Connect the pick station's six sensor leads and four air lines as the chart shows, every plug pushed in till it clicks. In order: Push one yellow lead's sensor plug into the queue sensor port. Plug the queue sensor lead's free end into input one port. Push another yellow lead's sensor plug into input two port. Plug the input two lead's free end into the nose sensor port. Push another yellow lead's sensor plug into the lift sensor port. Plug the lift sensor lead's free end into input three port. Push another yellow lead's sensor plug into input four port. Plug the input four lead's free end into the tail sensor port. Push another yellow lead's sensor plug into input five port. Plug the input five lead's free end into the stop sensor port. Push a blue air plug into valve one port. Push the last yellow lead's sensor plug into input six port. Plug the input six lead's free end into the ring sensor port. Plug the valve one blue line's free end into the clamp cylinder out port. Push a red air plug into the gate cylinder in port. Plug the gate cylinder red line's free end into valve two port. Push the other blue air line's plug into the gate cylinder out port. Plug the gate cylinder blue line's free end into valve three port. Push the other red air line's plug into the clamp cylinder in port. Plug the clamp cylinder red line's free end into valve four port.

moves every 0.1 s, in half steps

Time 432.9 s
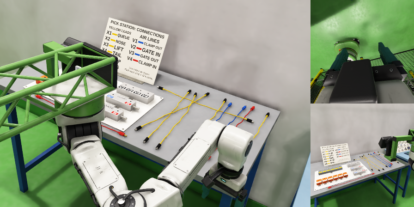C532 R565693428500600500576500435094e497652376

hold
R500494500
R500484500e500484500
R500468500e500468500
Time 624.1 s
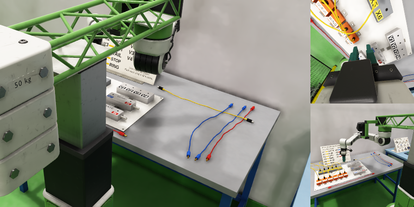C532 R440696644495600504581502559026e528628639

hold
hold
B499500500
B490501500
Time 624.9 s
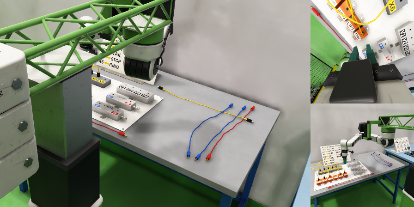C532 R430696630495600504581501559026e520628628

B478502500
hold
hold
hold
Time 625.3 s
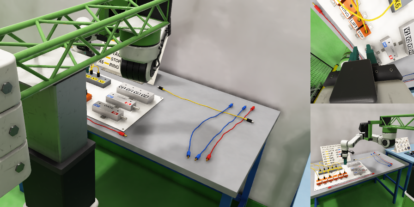C532 R429696628496600504581501558026e517627623

hold
hold
hold
R509494499499496498500
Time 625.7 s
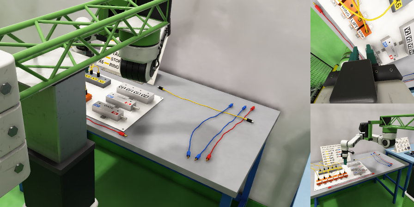C532 R428696628496600504581501559026e517628623

R523488500496492498500
R545478502495488496500
R566468506491482493500
R589456506488472488500
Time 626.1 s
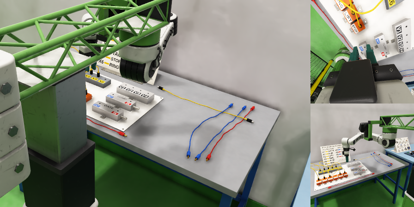C532 R440690629499600499574501568026e524625621

R606448507487466486500e570458469
R617446506486464485500e571456463
R622450507487464482500e567462461
R624462506489462481500e566472459
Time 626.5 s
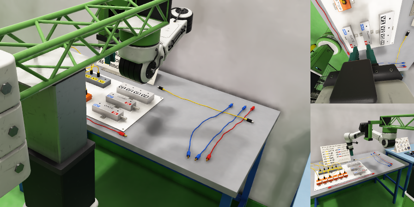C532 R464680630512599492553501585026e539617613

R628476504490462483500e569484455
R630496505492462482500e568492453
R631510507494460482500e565478446
R632518504494460482500e560466440
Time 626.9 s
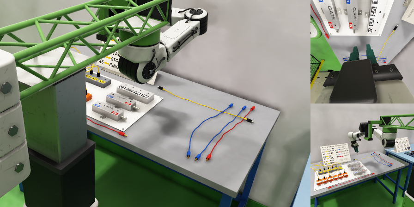C532 R488679631524597492531501595026e553613603

R634522503496462481500e560478437
R635524505499462482500e562500436
R634524503499460482500e562506431
R632524504499460482500e562504424
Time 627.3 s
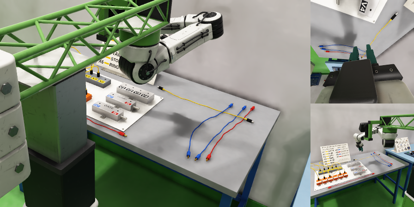C532 R517684632538593498502501600026e567611589

R632524504502460483500e556508421
R632524504503462482500e554506415
R632528504506462483500e556520405
R629532503507462484500e551530401
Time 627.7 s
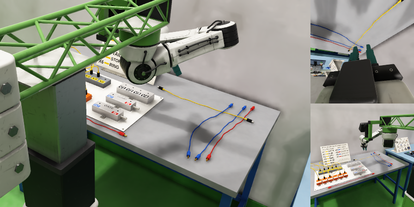C532 R549690633548587514471501596026e579614571

R627538500507464484500
R625546499507466484500
R623554496508468486500
R620560495509468488500
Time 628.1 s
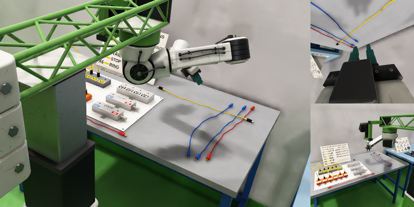C532 R575701633551580530449501586026e586620550

R619562493510468489500
R616564492510470489500e512544417
R613562492510472489500
R601556494509474492500
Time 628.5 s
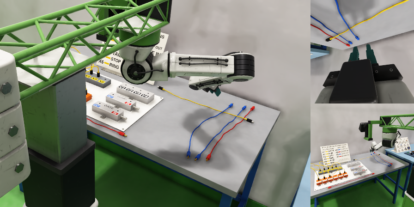C532 R600714631549574545432501573026e589629533

R584550497509478495500
R560536500507484496500
R539524500505490497500
R520512502
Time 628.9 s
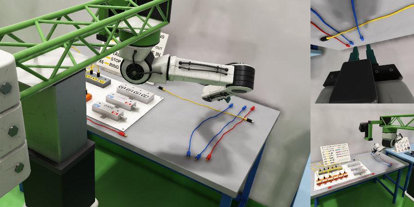C532 R611721631546571553425501566026e589637526

R508506502
hold
hold
hold
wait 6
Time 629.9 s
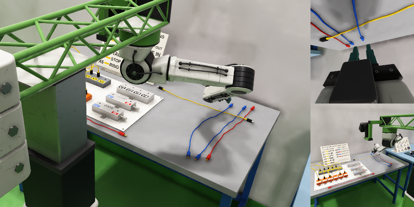C532 R612721631546571553425500566026e589638526

R504504507500498500500
R513512514
R525524527500496500500
R535534540500492500500
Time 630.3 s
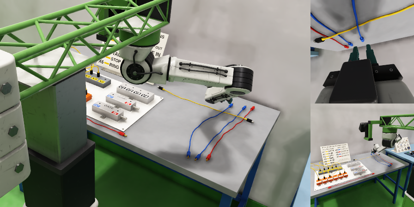C532 R616725635545571554423500564026e589640529

R539542547500492500500
R538544545500492500500
R527540535
R517534520500498500500
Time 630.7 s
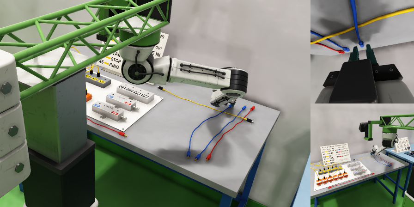C532 R622734644542571556420500560026e588648538

R508522509
R504512502
R501504502
R500502500
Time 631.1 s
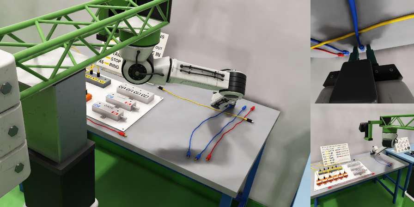C532 R623737645542571556420500560026e588651540

hold
hold
R500498500500500500474
hold
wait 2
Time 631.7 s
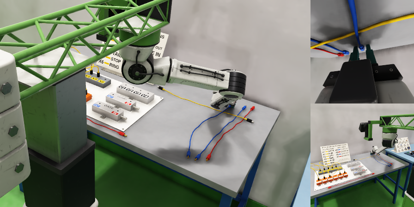C532 R623737645542571556420500560020e588651540

hold
hold
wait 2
R499492498
R496482498
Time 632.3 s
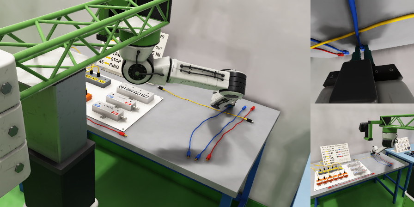C532 R623736644542571556420500560014e588650540

R491470501497502502500
R482462508496508505500
R466456525491520508500e501456541
R450458541485530514500e493450571
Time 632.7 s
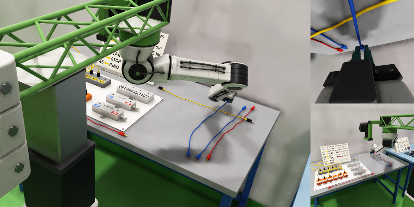C532 R621730645543573553423499564014e588642543

R425468558478538522500
R408476565475544529500
R391482559472542535500
R380482545471536542500
